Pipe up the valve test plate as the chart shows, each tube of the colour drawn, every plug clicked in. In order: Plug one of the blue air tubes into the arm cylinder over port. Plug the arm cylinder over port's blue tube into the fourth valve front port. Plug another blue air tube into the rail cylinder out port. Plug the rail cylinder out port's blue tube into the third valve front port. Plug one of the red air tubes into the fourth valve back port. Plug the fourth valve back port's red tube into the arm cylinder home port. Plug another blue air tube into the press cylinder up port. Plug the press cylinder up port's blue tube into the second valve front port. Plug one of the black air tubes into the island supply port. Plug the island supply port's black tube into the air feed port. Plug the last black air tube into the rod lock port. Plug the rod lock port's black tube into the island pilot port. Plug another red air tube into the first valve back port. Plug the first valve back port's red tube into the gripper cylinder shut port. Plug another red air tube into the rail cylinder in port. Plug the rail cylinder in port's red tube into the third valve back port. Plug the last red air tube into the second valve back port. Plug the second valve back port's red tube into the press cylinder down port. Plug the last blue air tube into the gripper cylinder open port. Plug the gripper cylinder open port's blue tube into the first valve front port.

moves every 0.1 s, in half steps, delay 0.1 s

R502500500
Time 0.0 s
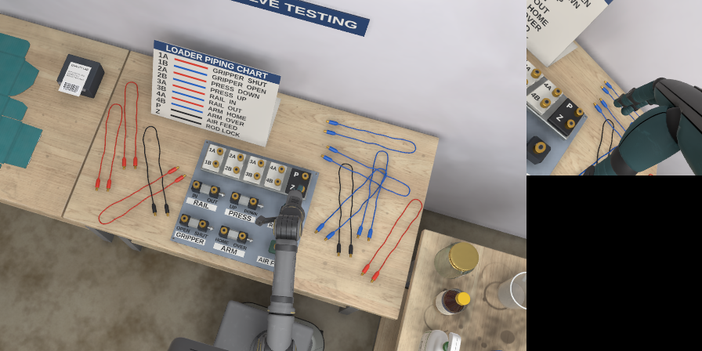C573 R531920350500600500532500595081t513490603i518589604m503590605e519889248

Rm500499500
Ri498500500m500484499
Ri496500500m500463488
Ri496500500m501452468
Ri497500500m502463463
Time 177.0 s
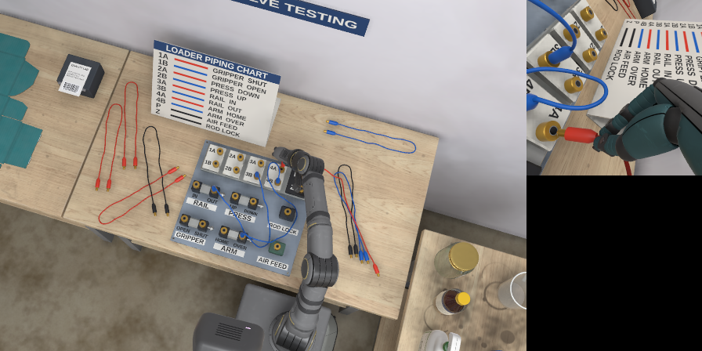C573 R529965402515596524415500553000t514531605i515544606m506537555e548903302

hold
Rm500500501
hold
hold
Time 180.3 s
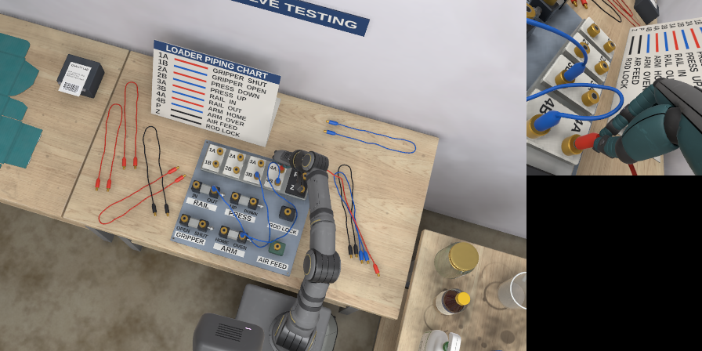C573 R527968397505600508415500553000t514531605i514543605m506537556e550906306

R502534500
hold
R504526501
hold
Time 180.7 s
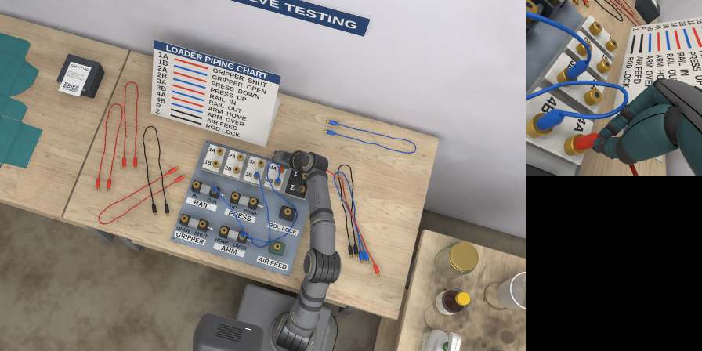C573 R527969397505600508415499553000t514530605i514543605m506537556e550907306

hold
R502518500i501492497
R502510500t499506499i500496499m500500501
R502504500t499500499i500504500m500500504
R501496496t499496499i499509500m500500506
R494478484503496497500i499511500
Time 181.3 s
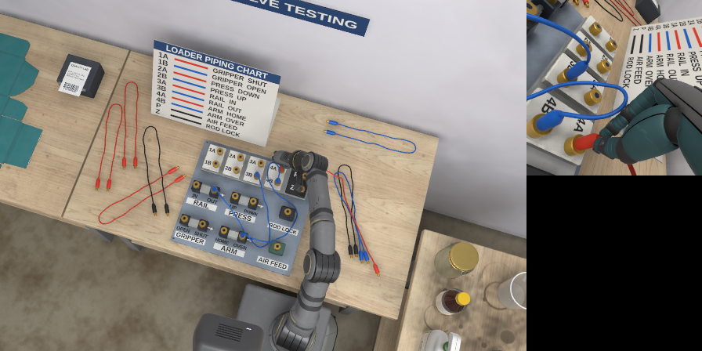C573 R527969397505600508415500553000t513530605i514543606m506537558e550907306

R487456470508494494500t500495500i499510498
R492426457513490487500t500498500i499506499
R509416447513484479500i500501500
R546432429507472469500
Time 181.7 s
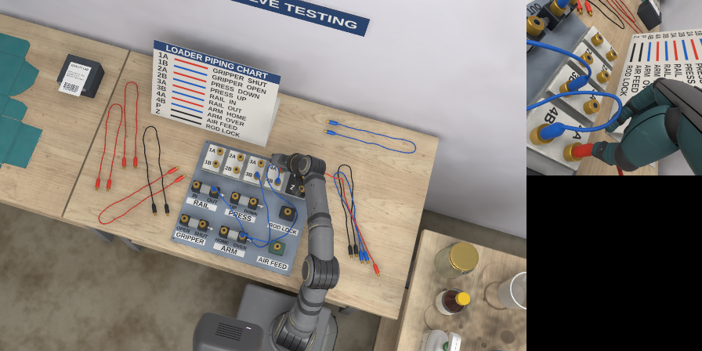C573 R526962393509599512414501550007t513526604i513554605m506537562e549903301

R581460412497462460500
R606486400485458457500
R620496395479462460500
R622500393475468467500
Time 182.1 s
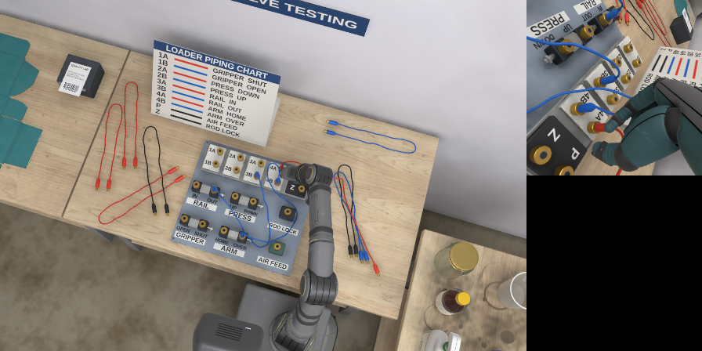C573 R538955380526595515408520533006t513526604i513553605m506537562e546896290

R625500392474472473500
R625502392472474479500
R626502392471476485500
R626502392469480491500
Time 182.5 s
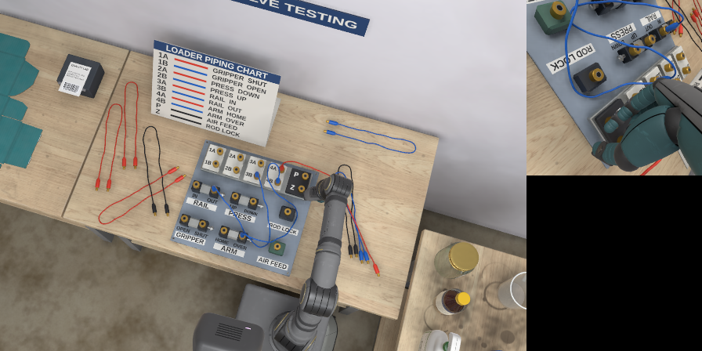C573 R558955362538592508408537514006t513526604i513553605m506537562e546893283

R626500392468482496500
R626500394469486501500
R628502395468486505500
R628506395466482512500
